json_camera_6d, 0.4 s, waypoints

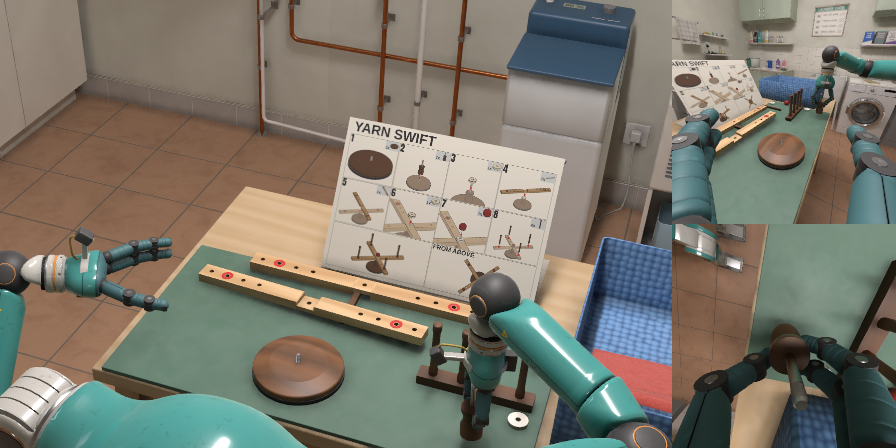R 220 298 1588, -3 82 57, 6 -57 82, 14, tips 0 -15 144, 12 22 147, -12 11 144. L -278 81 1621, 99 2 13, 10 57 -82, 126, tips 0 75 145, 12 -74 147, -12 -74 147. Base. Camera 1225, 2 -82 -57
{"right": {"position": [0.220, 0.298, 1.588], "rotation": [-0.998, -0.056, 0.030, 0.056, -0.567, 0.822], "gripper": 0.014, "thumb": [0.000, -0.015, 0.144], "index": [0.012, 0.022, 0.147], "middle": [-0.012, 0.011, 0.144]}, "left": {"position": [-0.278, 0.081, 1.621], "rotation": [0.091, -0.824, -0.559, 0.097, 0.566, -0.818], "gripper": 0.126, "thumb": [0.000, 0.075, 0.145], "index": [0.012, -0.074, 0.147], "middle": [-0.012, -0.074, 0.147]}, "base": [0.000, 0.000, 0.000]}

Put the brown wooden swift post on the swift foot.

{"right": {"position": [0.134, 0.258, 1.624], "rotation": [-0.996, 0.025, -0.082, -0.081, -0.569, 0.818], "gripper": 0.000, "thumb": [0.000, 0.014, 0.127], "index": [0.012, -0.010, 0.132], "middle": [-0.012, -0.001, 0.138]}, "left": {"position": [-0.278, 0.081, 1.621], "rotation": [0.090, -0.824, -0.560, 0.097, 0.567, -0.818], "gripper": 0.126, "thumb": [0.000, 0.075, 0.145], "index": [0.012, -0.074, 0.147], "middle": [-0.012, -0.074, 0.147]}, "base": [0.000, 0.000, 0.000]}
